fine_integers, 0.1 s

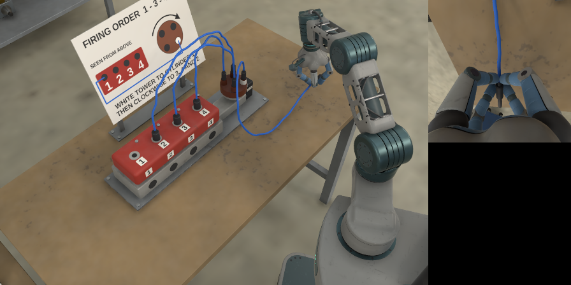R 284 -575 80, -19 -3 -98, 21 -98 -1, 15, tips 0 -14 154, 12 0 154, 0 20 156, -21 0 156. Base. Camera 274 655 1214, 19 -59 -78, -96 -28 -2
28398,-57475,8030,30987,3259,-2996,1458,0,-1364,15390,1234,0,15356,0,1994,15608,-2056,0,15644,0,0,0

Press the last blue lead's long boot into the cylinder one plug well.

32942,-52308,9734,30646,2225,-3953,0,0,437,14289,-1546,0,13371,0,-1410,13307,1446,0,13247,-13,-1,0
